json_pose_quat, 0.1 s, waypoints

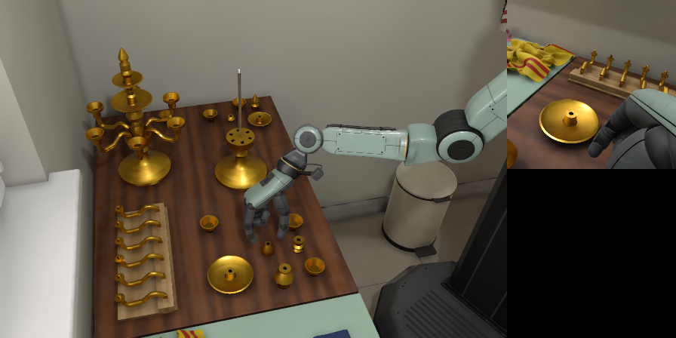R 622 -337 55, 18 36 -92, 91 -41 2, 32, tips 19 21 149, 20 90 150, 8 53 90, -13 49 80. Base. Camera 1131 273 1009, -45 -58 -68, -80 60 0
{"arm": {"position": [0.622, -0.337, 0.055], "rotation": [0.104, -0.821, -0.533, -0.176], "gripper": 0.032, "thumb": [0.019, 0.021, 0.149], "index": [0.020, 0.090, 0.150], "middle": [0.008, 0.053, 0.090], "ring": [-0.013, 0.049, 0.080]}, "base": [0.000, 0.000, 0.000]}

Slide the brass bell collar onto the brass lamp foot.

{"arm": {"position": [0.622, -0.335, 0.051], "rotation": [0.105, -0.820, -0.534, -0.175], "gripper": 0.030, "thumb": [0.019, 0.022, 0.149], "middle": [0.008, 0.052, 0.090]}}
